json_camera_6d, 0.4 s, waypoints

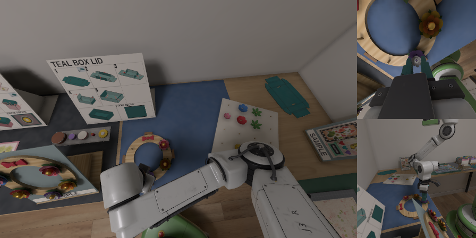R -127 234 472, 0 41 91, 93 34 -16, 24. Base. Head 29 66. Camera 575, 0 -41 -91
{"arm": {"position": [-0.127, 0.234, 0.472], "rotation": [0.371, -0.848, 0.378, 0.928, 0.337, -0.155], "gripper": 0.024}, "base": [0.000, 0.000, 0.000], "head": [0.498, 1.148]}

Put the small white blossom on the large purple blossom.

{"arm": {"position": [-0.127, 0.236, 0.478], "rotation": [0.378, -0.845, 0.377, 0.926, 0.344, -0.158], "gripper": 0.023}, "base": [0.000, 0.000, 0.000], "head": [0.497, 1.148]}
